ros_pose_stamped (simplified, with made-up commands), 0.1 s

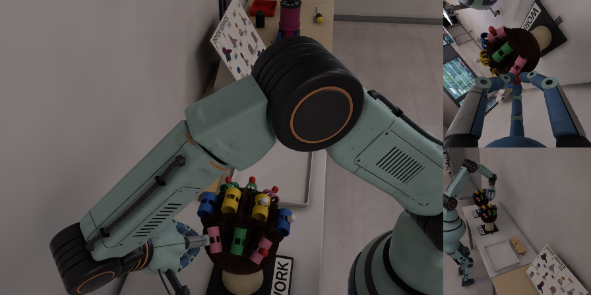R 402 84 258, -34 -65 -68, 89 0 -46, 7, tips 0 -11 145, 11 6 146, -10 5 146. Base. Camera 223 491 867, 21 -73 -65, -97 -23 -5
pose: {position: {x: 0.4015, y: 0.0837, z: 0.2582}, orientation: {x: 0.587, y: 0.703, z: -0.394, w: 0.084}}
gripper: {position: 0.0073}
thumb: {thumb_x: 0.0000, thumb_y: -0.0114, thumb_z: 0.1453}
index: {index_x: 0.0108, index_y: 0.0062, index_z: 0.1457}
middle: {middle_x: -0.0099, middle_y: 0.0052, middle_z: 0.1456}
base: {forward: 0.0000, left: 0.0000, turn_left: 0.000}

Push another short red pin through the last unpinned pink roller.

pose: {position: {x: 0.3998, y: 0.0785, z: 0.2522}, orientation: {x: 0.588, y: 0.704, z: -0.390, w: 0.084}}
gripper: {position: 0.0042}
thumb: {thumb_x: 0.0000, thumb_y: 0.0037, thumb_z: 0.1366}
index: {index_x: -0.0106, index_y: -0.0062, index_z: 0.1313}
middle: {middle_x: 0.0110, middle_y: -0.0060, middle_z: 0.1315}
base: {forward: 0.0000, left: -0.0001, turn_left: 0.000}
